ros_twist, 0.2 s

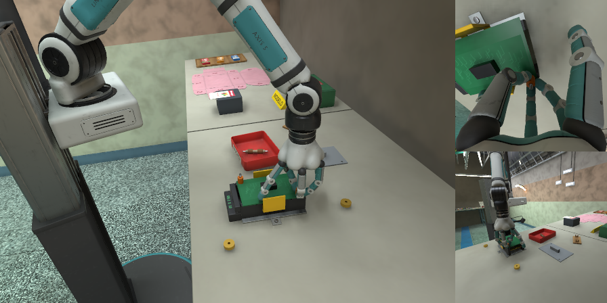R 458 -379 69, 0 0 -100, -1 -100 0, 11, tips 0 -12 146, 89 -29 145, 7 11 146, -9 12 146, -93 -31 144. Base. Camera 63 -825 555, 36 77 -52, 88 -47 -9

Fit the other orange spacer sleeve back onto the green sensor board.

twist: {linear: {x: 0.000, y: 0.000, z: 0.000}, angular: {x: 0.00, y: 0.00, z: 0.00}}
gripper: {position: 0.000}
thumb: {thumb_x: 0.000, thumb_y: -0.027, thumb_z: 0.019}
index: {index_x: 0.000, index_y: 0.000, index_z: 0.000}
middle: {middle_x: 0.016, middle_y: 0.020, middle_z: 0.016}
ring: {ring_x: -0.009, ring_y: 0.019, ring_z: 0.015}
little: {little_x: 0.000, little_y: 0.000, little_z: 0.000}
cmd_vel: {linear: {x: 0.000, y: 0.000}, angular: {z: 0.00}}
